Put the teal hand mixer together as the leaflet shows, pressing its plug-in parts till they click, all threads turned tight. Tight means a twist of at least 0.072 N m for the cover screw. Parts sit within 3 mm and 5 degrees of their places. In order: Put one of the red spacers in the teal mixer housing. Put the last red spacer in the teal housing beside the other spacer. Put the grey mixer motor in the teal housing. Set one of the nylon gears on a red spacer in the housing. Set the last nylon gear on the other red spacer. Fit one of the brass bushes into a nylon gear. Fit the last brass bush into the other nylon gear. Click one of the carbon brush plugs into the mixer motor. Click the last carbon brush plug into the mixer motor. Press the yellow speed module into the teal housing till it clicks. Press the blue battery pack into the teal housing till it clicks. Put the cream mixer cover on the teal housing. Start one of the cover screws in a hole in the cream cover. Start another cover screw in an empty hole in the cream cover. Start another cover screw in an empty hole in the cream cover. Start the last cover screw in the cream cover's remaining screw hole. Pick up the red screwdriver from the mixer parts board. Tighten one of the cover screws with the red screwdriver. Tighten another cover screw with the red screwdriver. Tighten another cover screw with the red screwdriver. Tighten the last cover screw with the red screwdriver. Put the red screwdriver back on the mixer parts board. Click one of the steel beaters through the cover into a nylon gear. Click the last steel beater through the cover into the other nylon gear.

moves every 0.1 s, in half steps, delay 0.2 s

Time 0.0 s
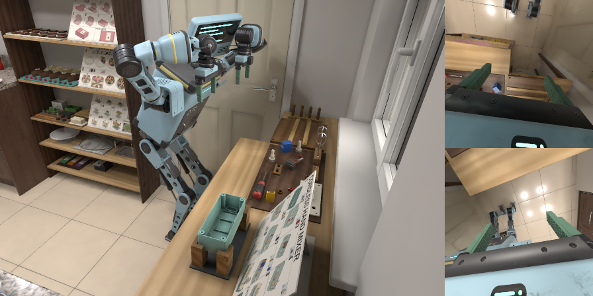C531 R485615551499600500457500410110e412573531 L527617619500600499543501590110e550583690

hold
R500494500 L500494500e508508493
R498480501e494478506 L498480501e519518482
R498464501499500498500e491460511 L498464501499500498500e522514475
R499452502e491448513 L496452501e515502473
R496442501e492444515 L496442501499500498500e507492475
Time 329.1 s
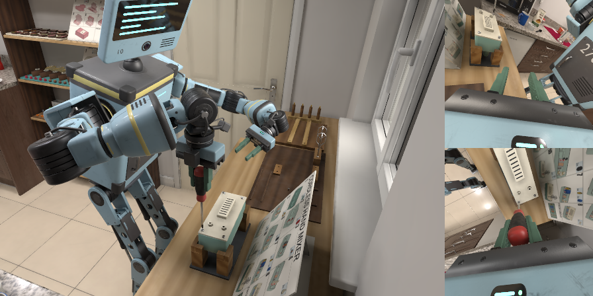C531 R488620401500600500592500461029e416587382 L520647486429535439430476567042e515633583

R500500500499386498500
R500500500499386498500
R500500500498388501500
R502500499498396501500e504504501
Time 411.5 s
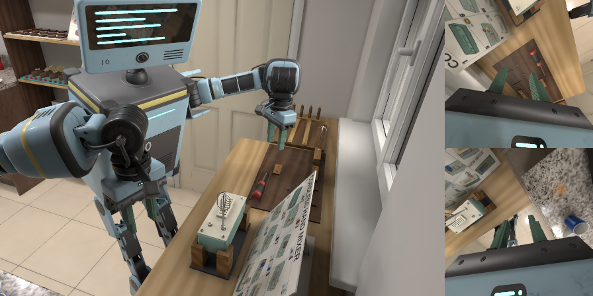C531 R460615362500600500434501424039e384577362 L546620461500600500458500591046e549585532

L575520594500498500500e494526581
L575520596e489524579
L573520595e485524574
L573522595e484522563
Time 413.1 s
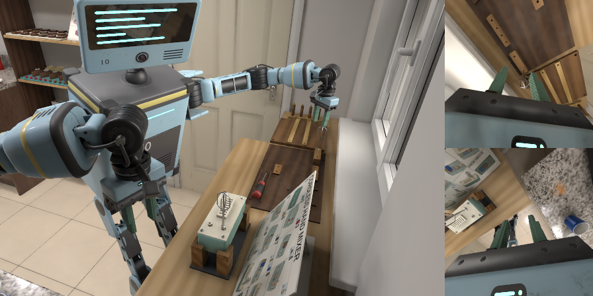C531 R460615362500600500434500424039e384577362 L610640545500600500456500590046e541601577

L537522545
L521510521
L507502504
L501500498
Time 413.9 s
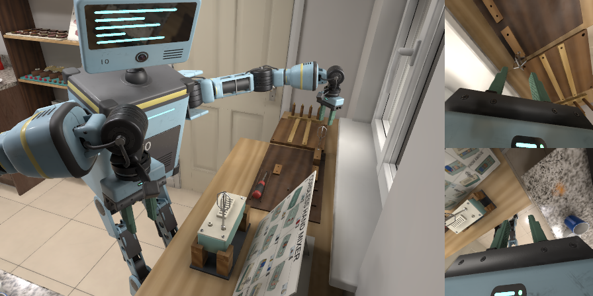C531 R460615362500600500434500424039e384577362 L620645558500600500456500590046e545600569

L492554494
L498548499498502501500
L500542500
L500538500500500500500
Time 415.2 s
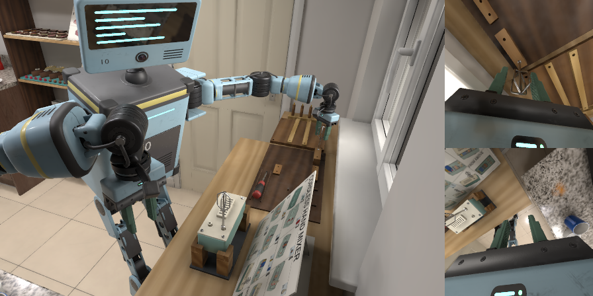C531 R460615362500600500434500424039e384577362 L619664557500600500457500590046e543607573

hold
hold
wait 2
L500484500
L500462500
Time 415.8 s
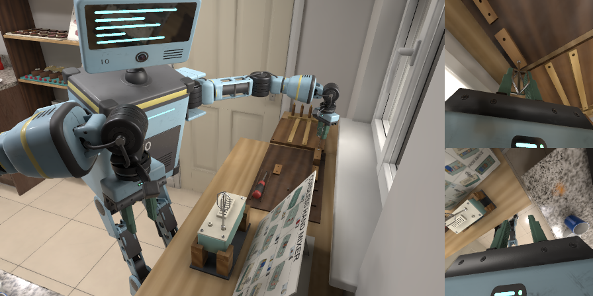C531 R460615362500600500434500424039e384577362 L619664557500600500457500590024e543607572

L499438498
L499426496
L493436490
L483454480
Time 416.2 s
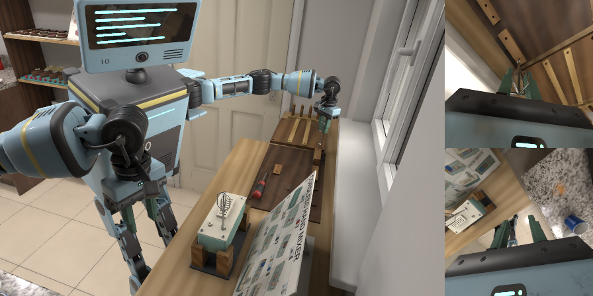C531 R460615362500600500434500424039e384577362 L619654557500600500457500590024e543604573

L464466459
L445470435
L431472419
L426474414
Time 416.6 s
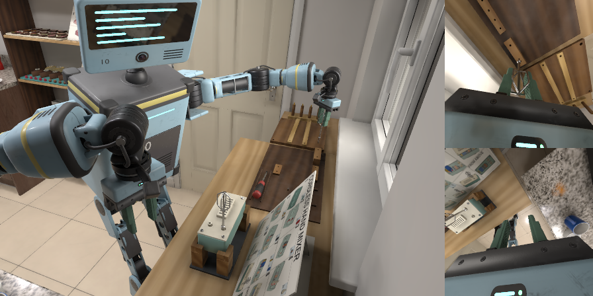C531 R460615362500600500434500424039e384577362 L613644550501600500457500590024e542602575

L425476412e493490511
L424476410
L424476410
L424478410
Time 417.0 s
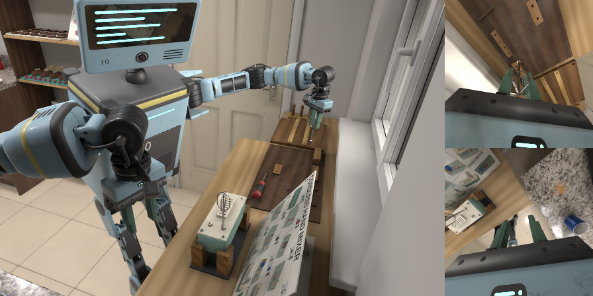C531 R460615362500600500434500424039e384577362 L599639534501600500457500590024e539601579

L424478408
L424478410
L424480410
L424482410e520480450
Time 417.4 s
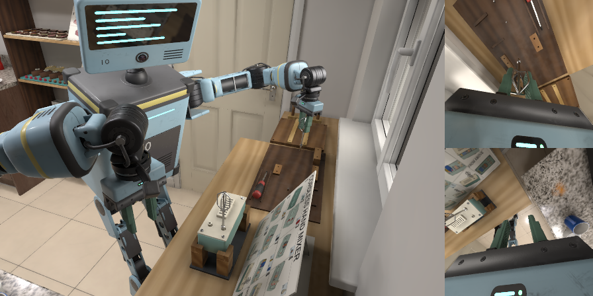C531 R460615362500600500434500424039e384577362 L581633511501600500457500590024e541599576

L424480410e519476446
L425480412e518476442
L425482412
L425482412
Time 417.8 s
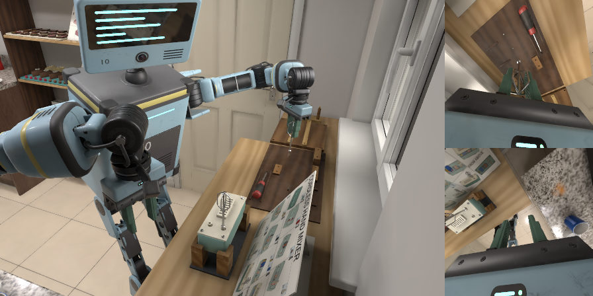C531 R460614362500600500434500424039e384577362 L567629494500600500457500590024e546595565

L424482410500502500500
L425484412
L424484410e502472411
L424484410498500501500e495470409
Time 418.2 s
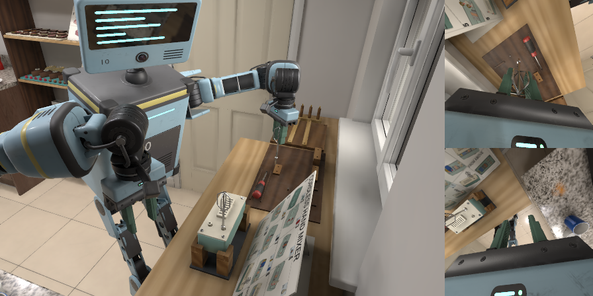C531 R460615362500600500434500424039e384577362 L548625472500600501457500590024e549590549

L425486412e490476405
L425486412e483476405
L427490412e476478403
L424488410e468478401
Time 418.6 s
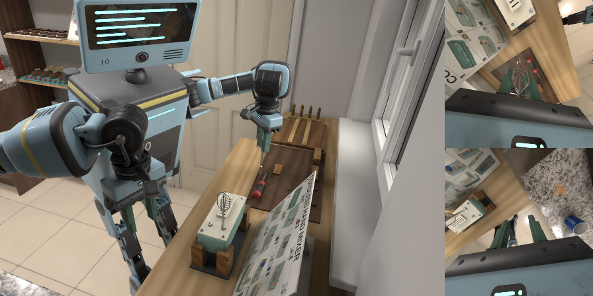C531 R460614362500600500434500424039e384577362 L534622455500600500457500590024e549584528

L422490411
L424494410
L424498410
L425500412
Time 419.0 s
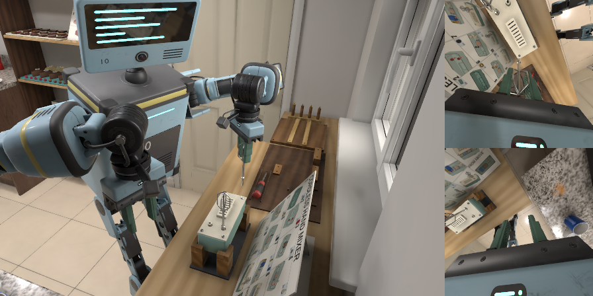C531 R460615362500600500434500424039e384576362 L515619433500600501457499590024e542580506

L427508413
L432516420
L451524442
L473528466
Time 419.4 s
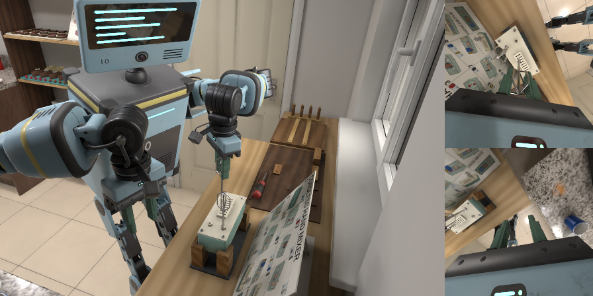C531 R460615362500600500434500424039e384576362 L499620413500600501457499590024e530579486

L490520486
hold
hold
hold
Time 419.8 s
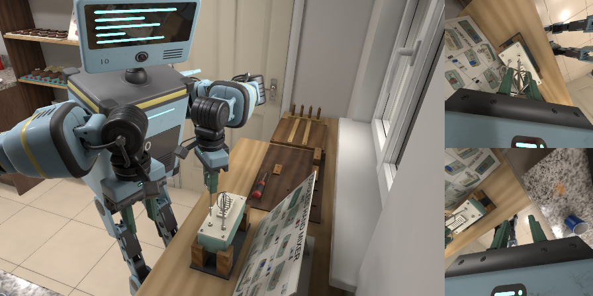C531 R460615362500600500434500424039e384577362 L494625407500600500457500590024e523581477

L496518499500502500500
L493532498
L495530497
L498518501
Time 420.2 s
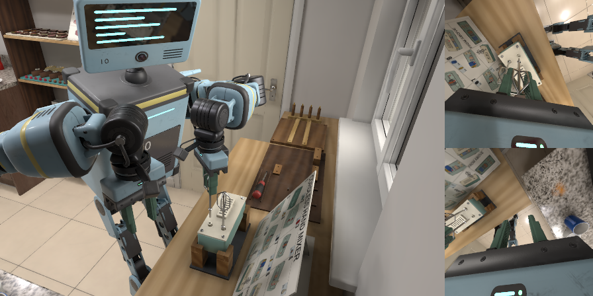C531 R460615362500600500434500424039e384576362 L493626407500600500458500591024e523582477

L501516502e502500501
L502516499
hold
L500502500
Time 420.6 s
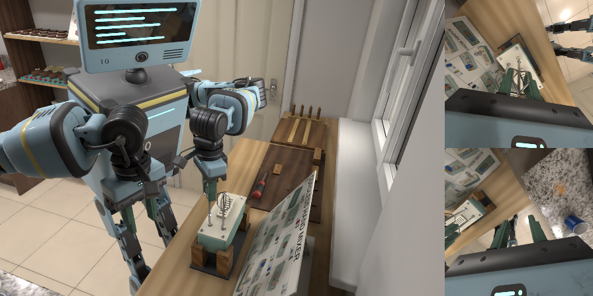C531 R460615362500600500434500424039e384577362 L493632407500600500458500591024e524584477

hold
hold
L500514500
L500528500
L500530500
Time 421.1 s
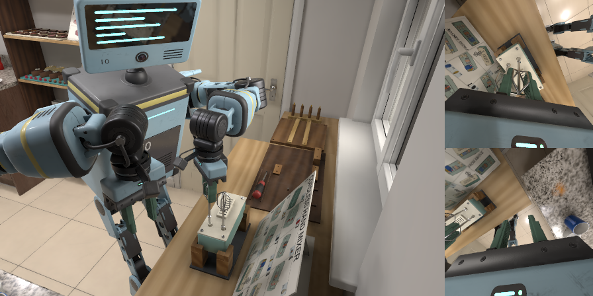C531 R460615362500600500434500424039e384577362 L493633406500600500458500591024e524584477

L498530501
L498528501
L500532500
hold
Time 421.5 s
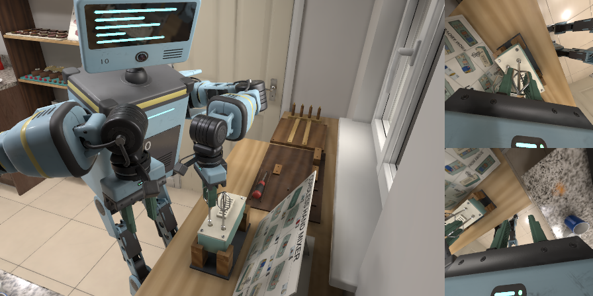C531 R460614363500600500434500424039e384577362 L493637407500600500458500591024e525586477

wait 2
L500508500
L500500500
L500494500
L498488501
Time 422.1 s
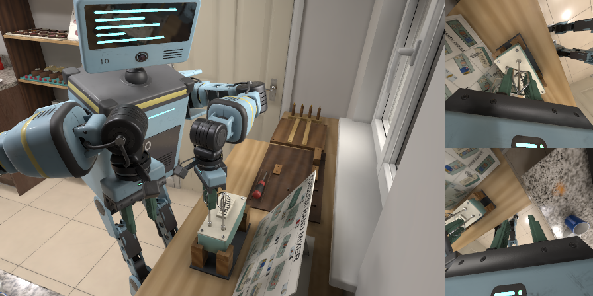C531 R460615362500600500434500424039e384577362 L493639407500600500458500591024e525588477

hold
hold
hold
L499500498
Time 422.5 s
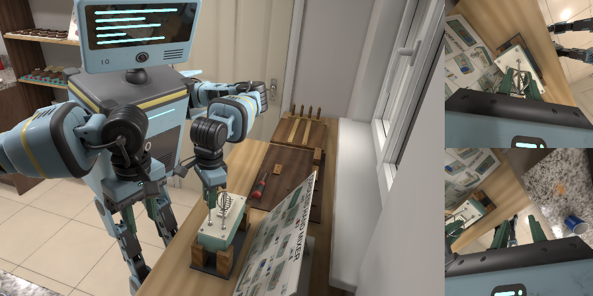C531 R460615362500600500435500424039e384577362 L493638407500600500458500591024e525587477

L499506498500502500512
hold
hold
L501502502
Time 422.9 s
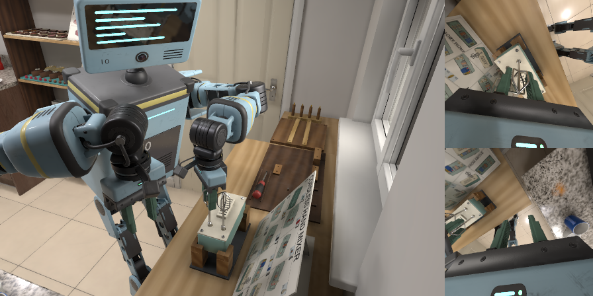C531 R460614362500600500434500424039e384577362 L493639406500600500459500591035e525587476

L501498502
L500482500
L500462500
L500436500
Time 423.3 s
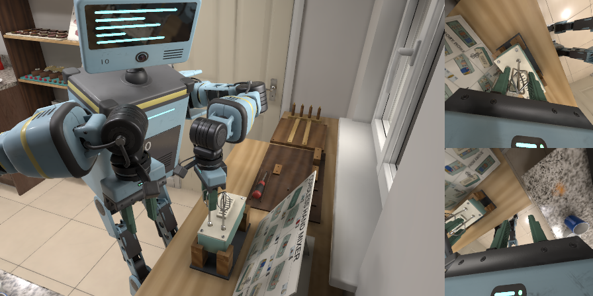C531 R460615362500600500434500424039e384577362 L493638407500600500459500591036e525587477

L496418501
L483420514
L468436531
L443456553
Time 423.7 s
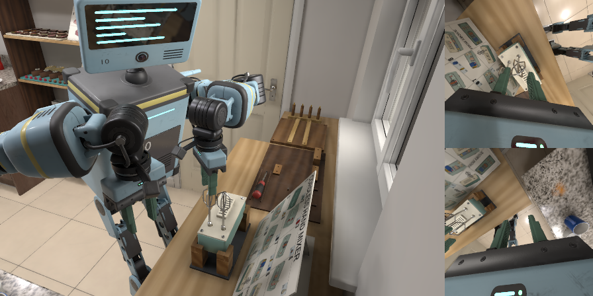C531 R460615362500600500434500424039e384577362 L492623407500600500459500591036e523581477

L421474570
L409490580e501472516
L408500582e498474513
L411508579e494480506
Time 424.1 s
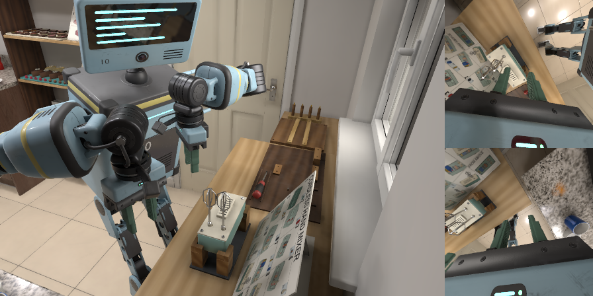C531 R460615362500600500435500424039e384577362 L481615417500600500459500591036e523574480

L416512574
L435520560
L456518541
L477512520
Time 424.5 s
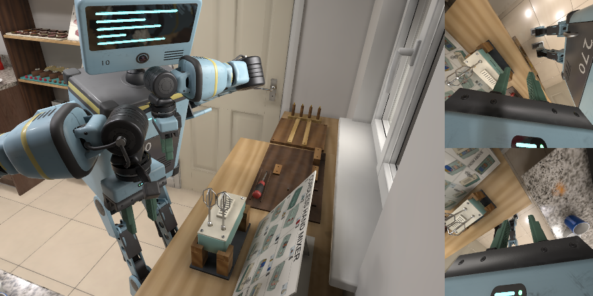C531 R460615362500600500434500424039e384577362 L461616434501600500459501591036e521569482

hold
L500502500
hold
hold
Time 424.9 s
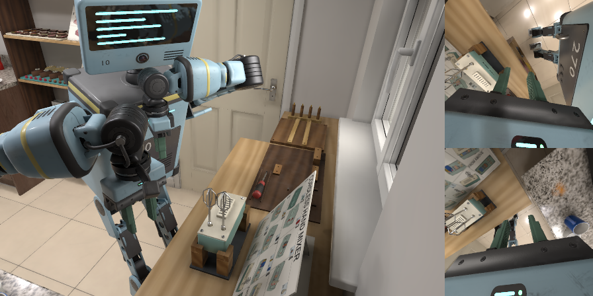C531 R460615362500600500434500424039e384577362 L455619440500600500459500591036e520569481

hold
hold
hold
hold
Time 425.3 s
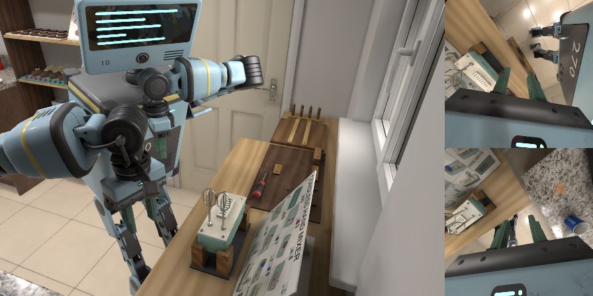C531 R460615362500600500434500424039e384577362 L455619440500600500459500591036e520569481

hold
hold
hold
hold
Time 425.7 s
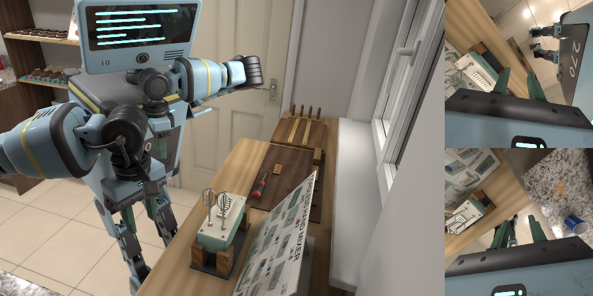C531 R460615362500600500434500424039e384577362 L455619440500600500459500591036e520569481

done
